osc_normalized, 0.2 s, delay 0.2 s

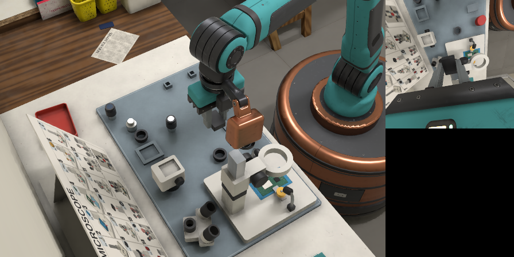R 772 174 284, 0 -1 -100, -100 2 0, 29. Camera 1164 743 1183, -30 -51 -80, -85 53 -2

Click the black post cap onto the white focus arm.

[0.001, 0.162, -0.007, 0.000, 0.000, 0.000, 1.00]
